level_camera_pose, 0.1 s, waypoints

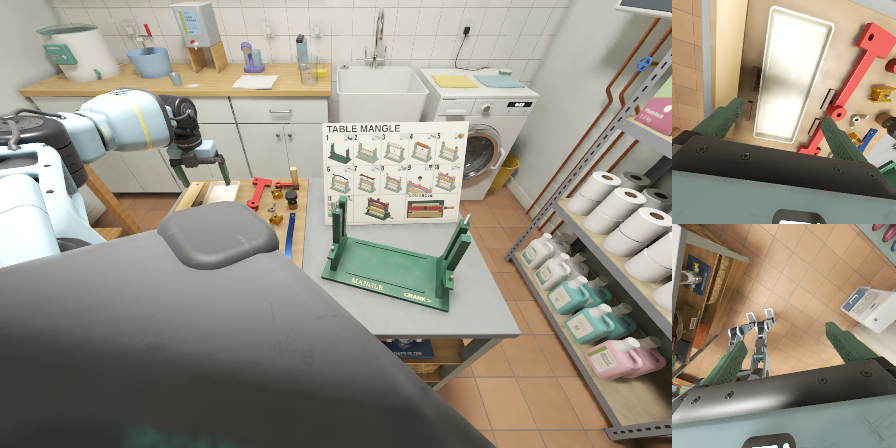R 413 247 -152, -1 100 0, 71 0 -70, 110. L -388 452 616, 0 100 0, 100 0 8, 110. Base. Head 45 46. Camera 575, 0 72 70, 100 0 0
R603562212499600500571500430110 L403613404500600500600500508110 B500500500 E500500

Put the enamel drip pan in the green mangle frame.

R603562212500600500571500430110 L403626404500600499600500509110 E495500
